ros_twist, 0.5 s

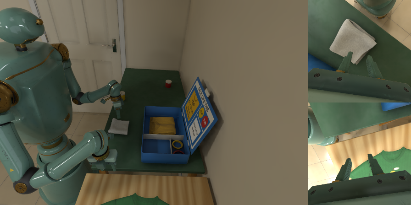R 439 -262 905, 9 9 -99, 100 -1 9, 45. L 396 168 851, 7 -12 -99, -35 93 -14, 39. Base. Camera 617 -678 1597, 2 80 -59, 100 2 5

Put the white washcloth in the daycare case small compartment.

right_twist: {linear: {x: 0.000, y: 0.000, z: 0.000}, angular: {x: 0.00, y: 0.00, z: 0.00}}
right_gripper: {position: 0.045}
left_twist: {linear: {x: -0.015, y: -0.015, z: -0.005}, angular: {x: 0.02, y: -0.02, z: 0.31}}
left_gripper: {position: 0.039}
cmd_vel: {linear: {x: 0.000, y: 0.000}, angular: {z: 0.000}}
